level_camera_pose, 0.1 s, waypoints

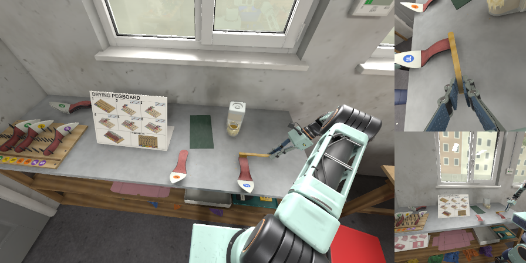R 399 723 469, -62 77 -11, 9 22 97, 13. Base. Head 6 49. Camera 763, 0 75 66, 100 0 0
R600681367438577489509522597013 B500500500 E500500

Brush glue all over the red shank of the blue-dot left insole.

R600681370436576490510521597010 E499500
